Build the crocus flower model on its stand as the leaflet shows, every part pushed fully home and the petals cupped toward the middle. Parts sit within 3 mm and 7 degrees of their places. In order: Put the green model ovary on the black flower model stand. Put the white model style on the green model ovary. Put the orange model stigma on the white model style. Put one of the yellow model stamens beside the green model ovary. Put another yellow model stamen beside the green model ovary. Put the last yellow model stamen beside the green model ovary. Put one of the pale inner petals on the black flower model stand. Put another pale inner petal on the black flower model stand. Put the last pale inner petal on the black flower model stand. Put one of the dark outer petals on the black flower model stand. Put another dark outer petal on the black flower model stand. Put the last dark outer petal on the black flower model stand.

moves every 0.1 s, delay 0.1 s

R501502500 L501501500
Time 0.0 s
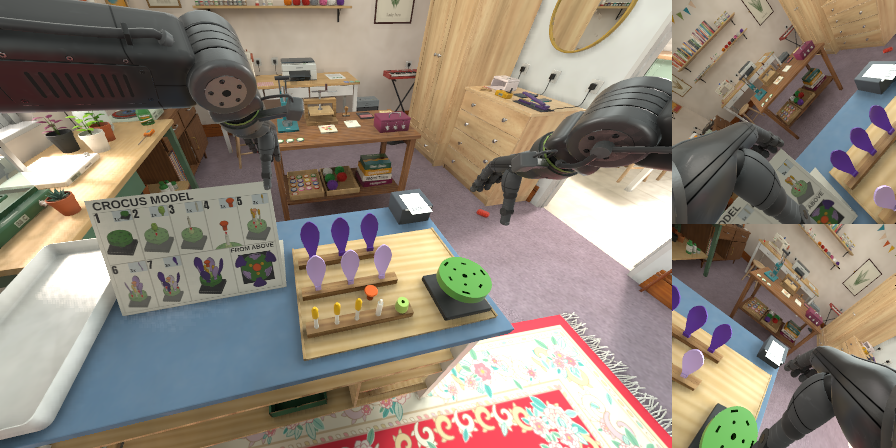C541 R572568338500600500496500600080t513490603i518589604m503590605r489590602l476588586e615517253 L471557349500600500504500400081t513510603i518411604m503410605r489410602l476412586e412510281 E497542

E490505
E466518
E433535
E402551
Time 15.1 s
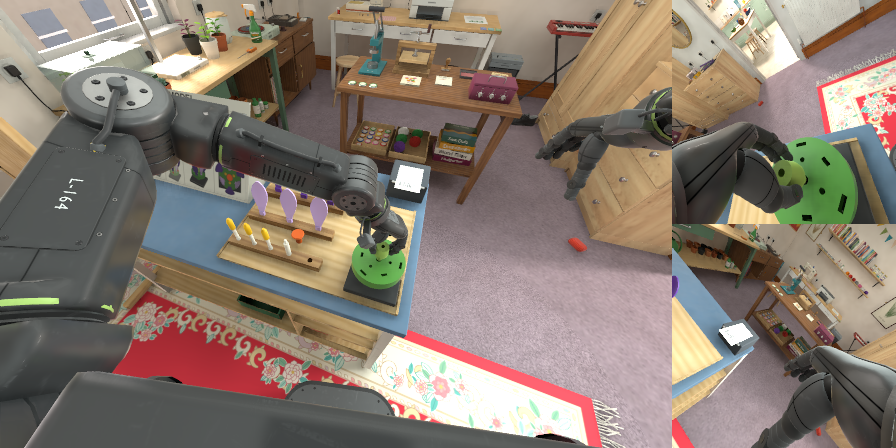C550 R590565325500600500513500599080t513490603i518589604m503590605r489590602l476588586e616513233 L526613320485599497403485482026t513479604i520441605m505440605r492465552l482467547e439542318 E507552

L499505499
L499505499
hold
hold
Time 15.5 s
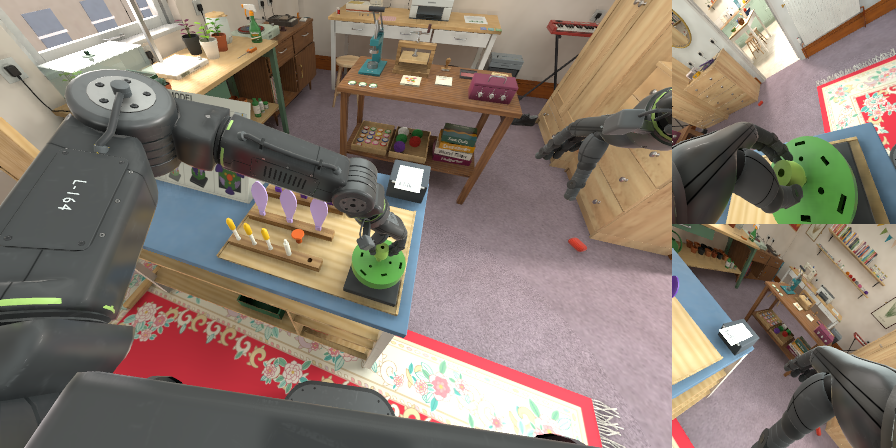C550 R590565325500600500513500599080t513490603i518589604m503590605r489590602l476588586e616513233 L526614320485599497403485482026t513479604i520441605m505440605r492465552l482467547e439542318 E507552

hold
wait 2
L498501499
hold
hold
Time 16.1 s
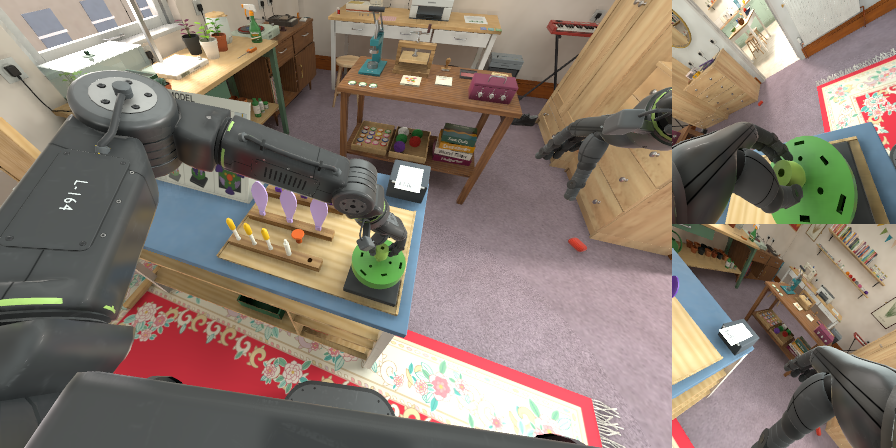C550 R590565325500600500513500599080t513490603i518589604m503590605r489590602l476588586e616513233 L526614320485599497403485482026t513479604i520441605m505440605r492465552l482467547e439543318 E507552

L498501499
hold
hold
hold
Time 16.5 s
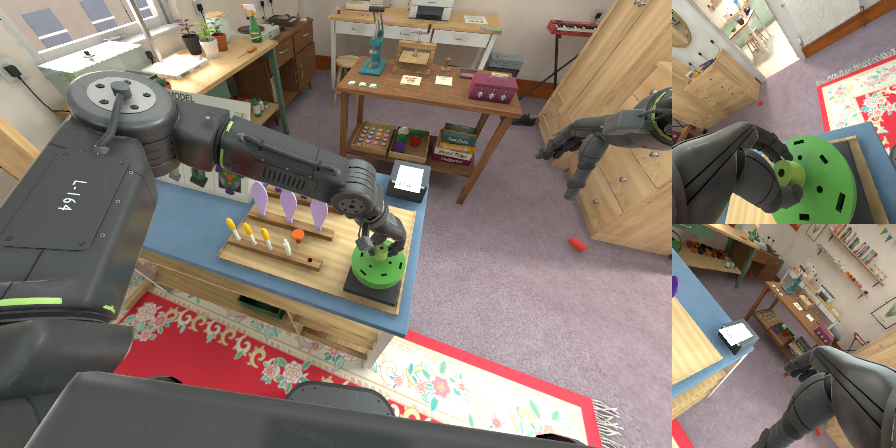C550 R590565325500600500513500599080t513490603i518589604m503590605r489590602l476588586e616513233 L525614320485599497403485482026t513479604i520441605m505440605r492465552l482467547e439543318 E507552

L499505499
L499508499
L499511499500500499500
L499510499
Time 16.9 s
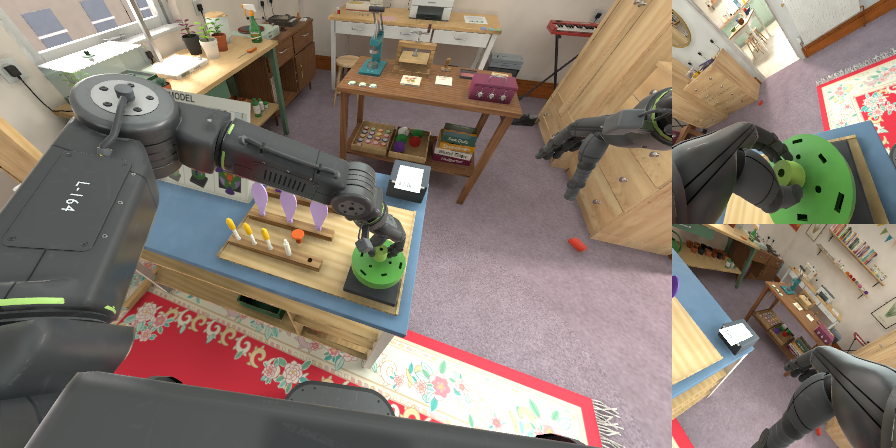C550 R590565325500600500513500599080t513490603i518589604m503590605r489590602l476588586e616513233 L525616320485599497403485482026t513479604i520441605m505440605r492465552l482467547e439543318 E507552

L499507499
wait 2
Lt501498500
L499501499t500499500i500501500m500501500
Lt500501500i500499500m500499500
Lt500501500i500498500m500498500
Lt500502500i500497500m500497500
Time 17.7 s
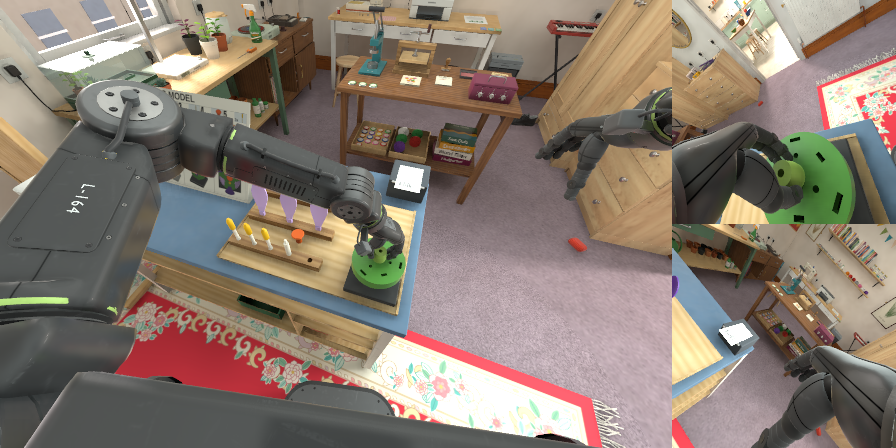C550 R590565325500600500513500599080t513490603i518589604m503590605r489590602l476588586e616513233 L525618320486599497403485482029t512481604i520440605m505439605r492465552l482467547e439545318 E507552

L499499499t500503500i500497500m500497500
L501491499t500506500i500495500m500495500r500500501
L501482499r500500502l500500501
L496474499t500504500i500497500r500501502e492479496
L487470499501500499500t500496500i500503500m500503500r500501503l500500503e482476493
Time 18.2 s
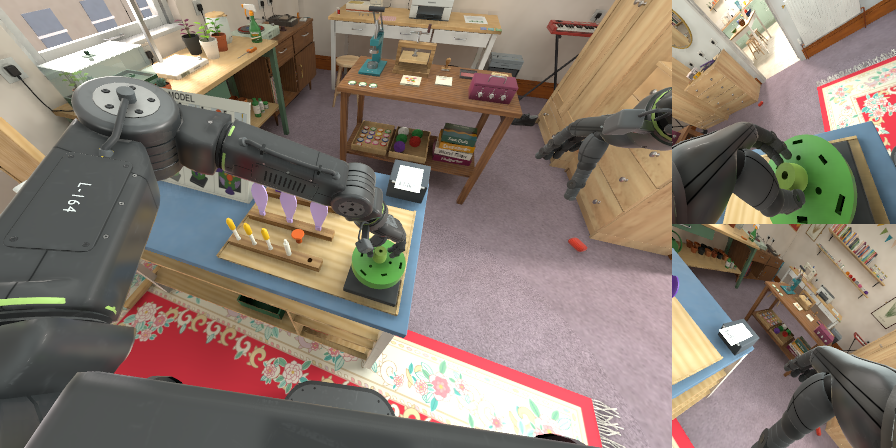C550 R590565325500600500513500599080t513490603i518589604m503590605r489590602l476588586e616513233 L526615320486599497403486482038t512485604i520435605m505434605r492466553l482467547e439544318 E507552

L470473500501500498500t500494500i500505500m500505500e464479489
L455481501501500496500m500505500e448487484
L444495504501500495500t500496500i500505500m500505500
L440507506501500495500i499501500m500501500
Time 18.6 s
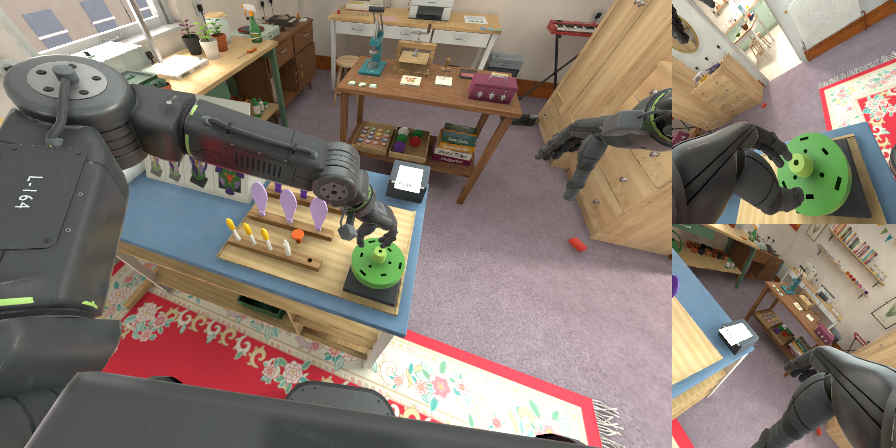C550 R590565325500600500513500599080t513490603i518589604m503590605r489590602l476588586e616513233 L517605320488599498402488482031t512482604i520439605m505438605r492467555l482467550e428538315 E507552

L438514507501500495500t500497500i499501500m500501500r500499498l501500498
L438514507501500496500t501500500m500501500r500499500l501500500
L438514508501500497500t500498500i500502500m500503500r500500499l500500499e444511463
L439513510501500497500t500501500m500502500r500500501l500500501
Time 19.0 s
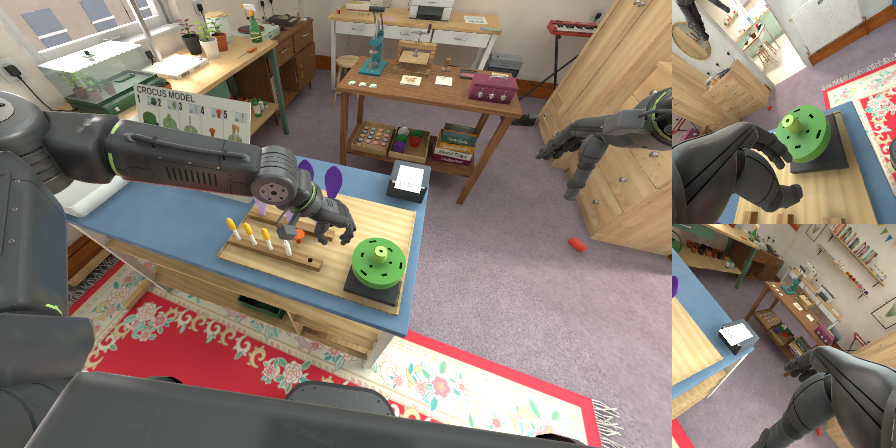C550 R590565325500600500513500599080t513490603i518589604m503590605r489590602l476588586e617513233 L499607323495600499402495482026t513479604i519440605m505440605r492466555l482467549e406543306 E507552

L441515514500500497500t500496500
L445516517500500498500t500501500r500500501
L458518519500500499500
L474518518501500499500
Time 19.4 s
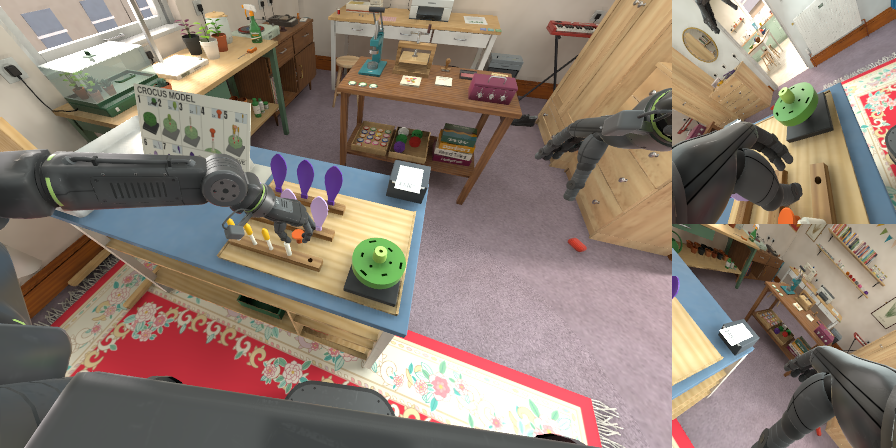C550 R590565325500600500513500599080t513490603i518589604m503590605r489590602l476588586e617513233 L476613329499600500402500482023t513477604i520442605m505442605r492466555l482467550e390549293 E507552

L488513513
hold
hold
hold
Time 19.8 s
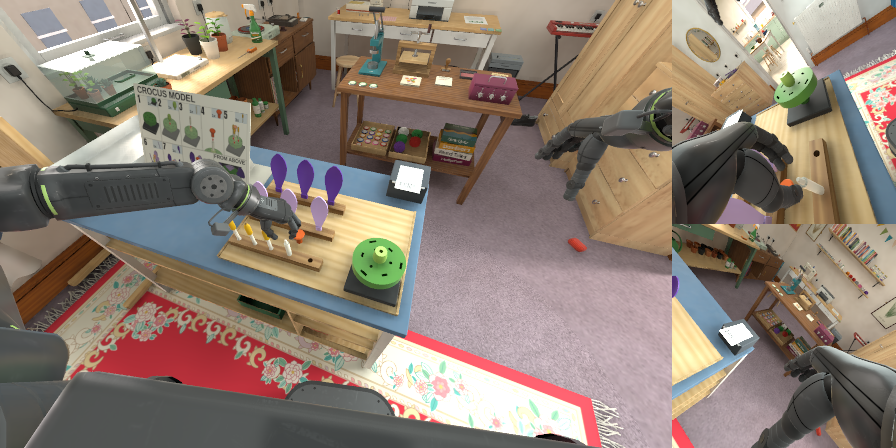C550 R590565325500600500513500599080t513490603i518589604m503590605r489590602l476588586e617513233 L469617334501600501402501482025t513480604i520442605m505442605r492466556l482467550e388552291 E507552

hold
hold
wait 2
L501501499
hold
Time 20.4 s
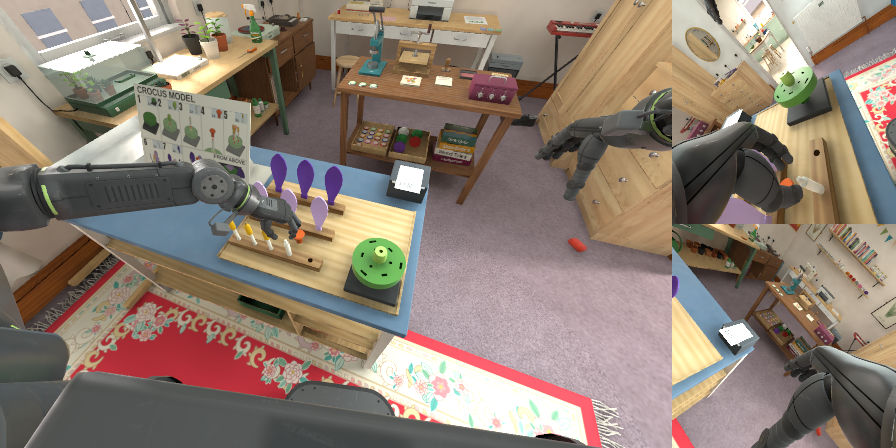C550 R590565325500600500513500599080t513490603i518589604m503590605r489590602l476588586e617513233 L469617334500600501402500482025t513480604i520442605m505442605r492466556l482467550e388552291 E507552

hold
hold
L500511500499500500500
L500521500
L500528500e507504507
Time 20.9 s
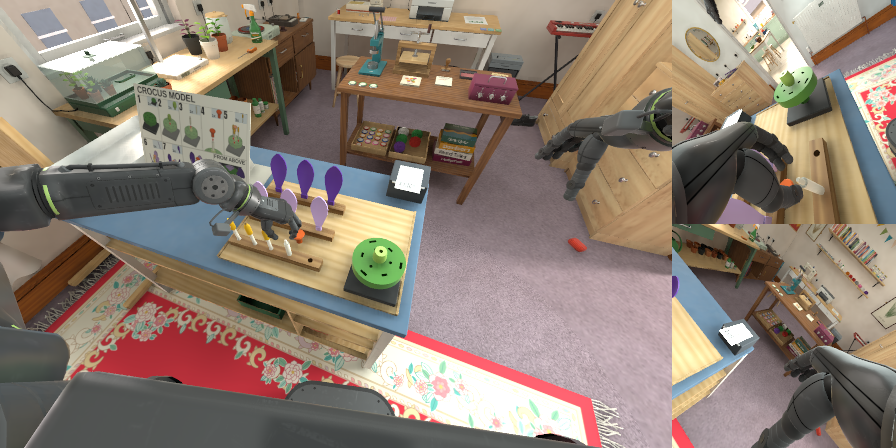C550 R590565325500600500513500599080t513490603i518589604m503590605r489590602l476588586e617513233 L469618334500600501402500482025t513480604i520442605m505442605r492466556l482467550e389553292 E507552

L499528500t500497500i500502500m500503500
L500520500500500500500t500495500i500504500m500505500
L499512500i500504500m500505500
Lt500496500i500504500m500505500
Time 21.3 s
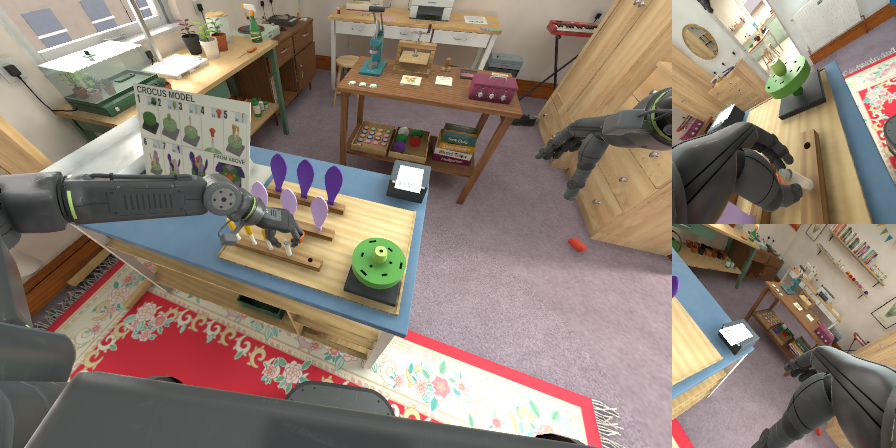C550 R590565325500600500513500599080t513490603i518589604m503590605r489590602l476588586e617513233 L469627334500600500402500482021t513477604i520444605m505444605r492466556l482467550e391555294 E507552

L500502499t500496500i500504500m500505500
L500501499t500496500i500504500m500505500
Lt500496500i500505500m500505500
Lt500496500i500505500m500505500
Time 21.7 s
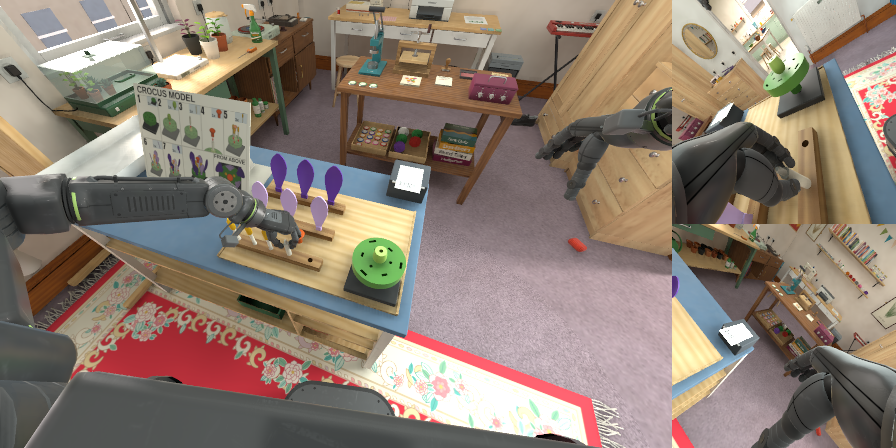C550 R590565325500600500513500599080t513490603i518589604m503590605r489590602l476588586e617513233 L469628334500600500402500482010t513473604i520449605m505450605r492466556l482467550e391555294 E507552

L500499499t500501500i500505500m500500499
L500490499t500498499i500503500m500502499
L500480499t500494498i500501499m500503498r500500499l500500499
L500474499i500500499r500500498l500500498
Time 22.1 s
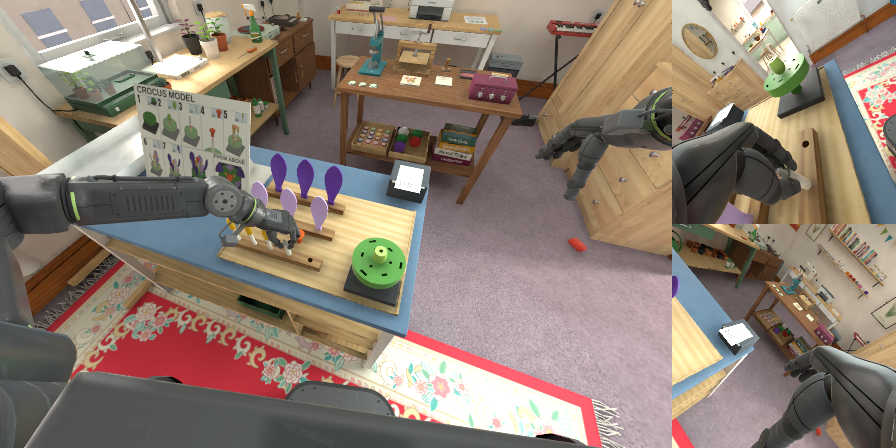C550 R590565325500600500513500599080t513490603i518589604m503590605r489590602l476588586e617513233 L469627334500600500402500482008t513473605i520453606m505452605r492466556l482467550e391555294 E507552

L500474499m500503499
L500483499r500500498l500500498
Lr500500498
hold
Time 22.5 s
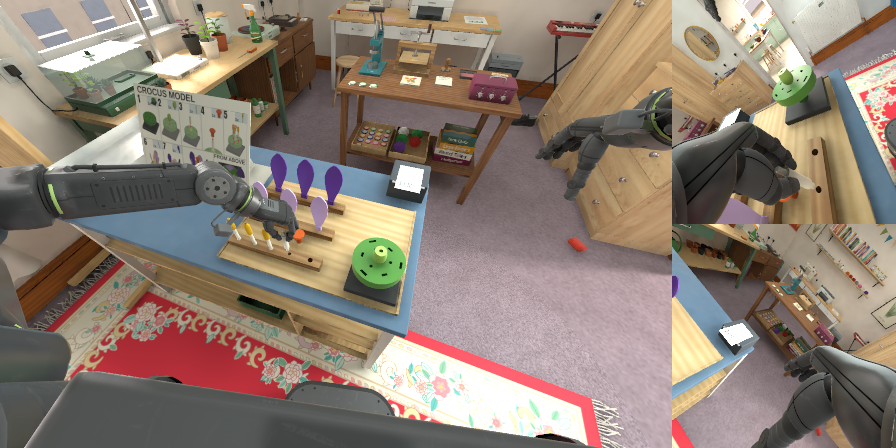C550 R590565325500600500513500599080t513490603i518589604m503590605r489590602l476588586e617513233 L470619334500600500402500482007t513472604i520452605m505452606r492466554l482467548e389552292 E507552

hold
L508493499
L519484498500502500500
L532477495500504500500e517481517
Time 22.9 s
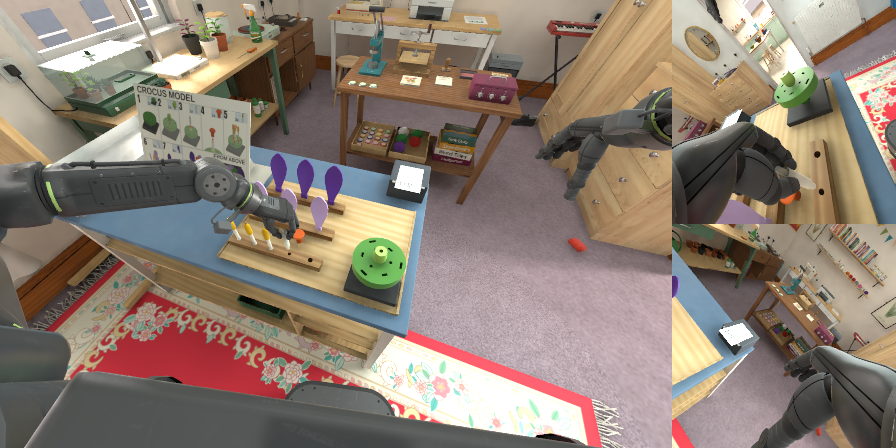C550 R590565325500600500513500599080t513490603i518589604m503590605r489590602l476588586e617513233 L471616334500600500402500482007t513472604i520452605m505452606r492466552l482467547e389552292 E507552

L543475492500505500500e523479522
L550477487500507500500e528481525
L553481484501509500500e532483526
L554482483501513499500e535486526
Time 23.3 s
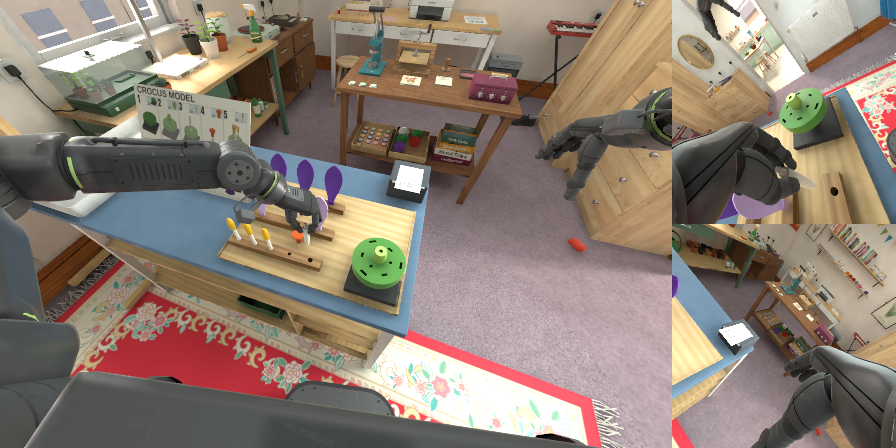C550 R590565325500600500513500599080t513490603i518589604m503590605r489590602l476588586e617513233 L486608331500600500401500489007t513472604i520452605m505452606r492466552l482467547e397547299 E507552

L553482482501516499500e538488525
L553481481501518498500e542491524
L553481481500519498500e543492522
L552483482500519498500e544494520
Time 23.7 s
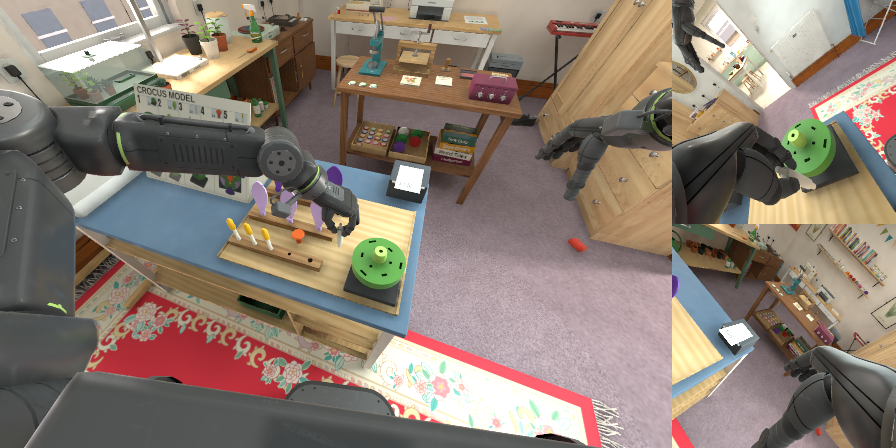C550 R590565325500600500513500599080t513490603i518589604m503590605r489590602l476588586e617513233 L503602326500600501400500506007t513472604i520452605m505452606r492466552l482467547e410543309 E507552

L550487484500518498500t501495499i499502499r500499499
L542495490501515498500
L532502496501511499500
L518505499
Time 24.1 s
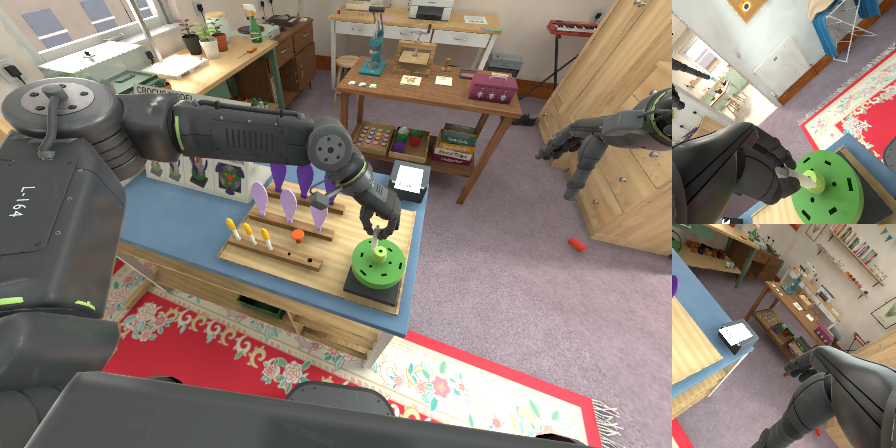C550 R590565325500600500513500599080t513490603i518589604m503590605r489590602l476588586e616513233 L522597320502600501405502530007t513472605i520452605m505452606r492465551l482467547e426543315 E507552

L507504500500502499500
L501502499
hold
hold
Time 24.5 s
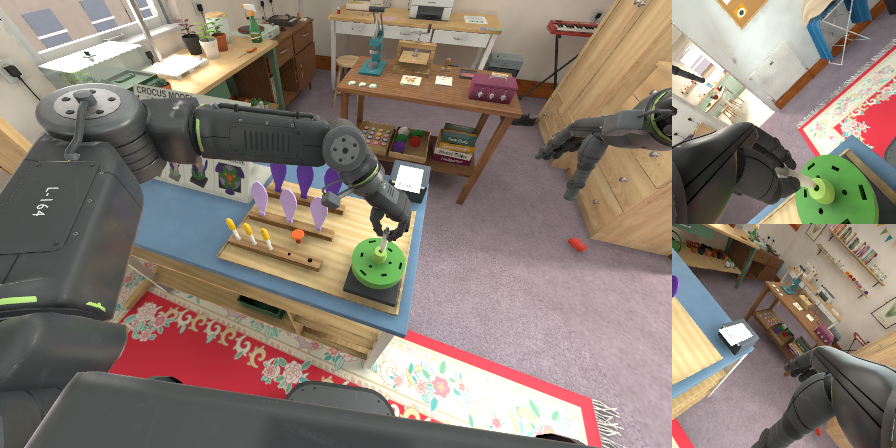C550 R590565325500600500513500599080t513490603i518589604m503590605r489590602l476588586e616513233 L525598320502600501406502533007t514472605i520452605m505452606r492465551l482467547e431545317 E507552

hold
hold
L498501500
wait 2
L498500499
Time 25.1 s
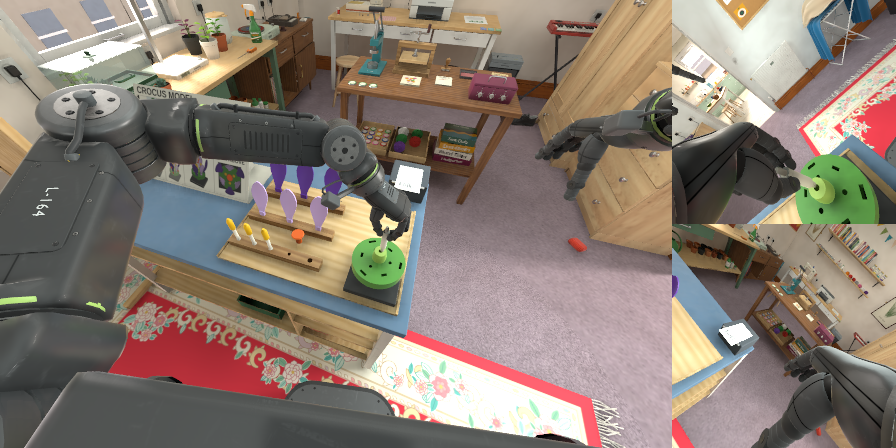C550 R590565325500600500513500599080t513490603i518589604m503590605r489590602l476588586e616513233 L525598320503600501406502533007t514472605i520452605m505452606r492465551l482467547e431545317 E507552

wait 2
L499501499
hold
L498502500
L498503500
L498504500
